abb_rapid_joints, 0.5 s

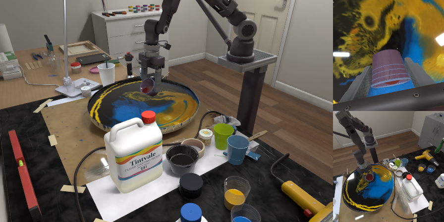R joints 31 46 28 109 -38 30 7, 525 -121 146, 7 1 -100, -27 96 -1, 67. Camera 1011 755 621, -47 -72 -51, -84 54 0
MoveAbsJ [31.0,45.7,28.1,109.0,-38.2,30.3,6.8], vmax, fine, tool0;
g_MoveTo 66.6;

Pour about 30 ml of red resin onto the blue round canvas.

MoveAbsJ [26.5,52.8,30.4,92.9,-34.9,52.7,4.6], vmax, fine, tool0;
g_MoveTo 63.8;
